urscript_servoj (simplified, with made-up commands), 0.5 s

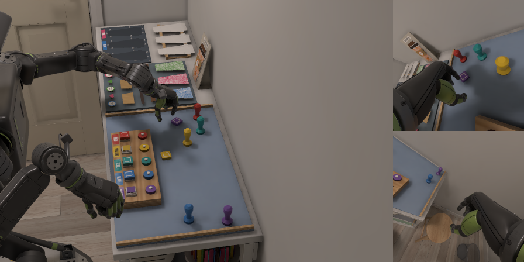R joints 107 99 -72 134 -93 89 -138, 325 -382 1029, 0 0 -100, 99 -13 0, 27, tips 15 18 124, 15 76 126, 6 43 74, -10 40 66, -22 39 59. L joints 69 39 -67 101 39 -99 82, 550 215 862, -2 -1 -100, -85 -53 2, 26, tips 14 -18 125, 15 -75 126, 7 -43 74, -10 -40 66, -21 -39 59. Torso joints 335. Base. Camera 368 -1354 2046, 14 77 -62, 98 -17 1
right: servoj([1.8647, 1.7316, -1.2575, 2.3458, -1.6227, 1.5553, -2.4106])
right: rq_move(185)
right: set_thumb([0.015, 0.018, 0.124])
right: set_index([0.015, 0.076, 0.126])
right: set_middle([0.006, 0.043, 0.074])
right: set_ring([-0.010, 0.040, 0.066])
right: set_little([-0.022, 0.039, 0.059])
left: servoj([1.2013, 0.6855, -1.1740, 1.7580, 0.6840, -1.7205, 1.4314])
left: rq_move(185)
left: set_thumb([0.014, -0.018, 0.125])
left: set_index([0.015, -0.075, 0.126])
left: set_middle([0.007, -0.043, 0.074])
left: set_ring([-0.010, -0.040, 0.066])
left: set_little([-0.021, -0.039, 0.059])
set_torso([0.335])
set_base([0.000, 0.000, 0.0000])

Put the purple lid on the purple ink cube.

right: set_thumb([0.015, 0.018, 0.125])
right: set_index([0.016, 0.076, 0.126])
right: set_little([-0.022, 0.040, 0.059])
left: servoj([1.1919, 0.6161, -1.1831, 1.5631, 0.6090, -1.6682, 1.4589])
left: rq_move(184)
set_base([0.000, 0.000, 0.0001])
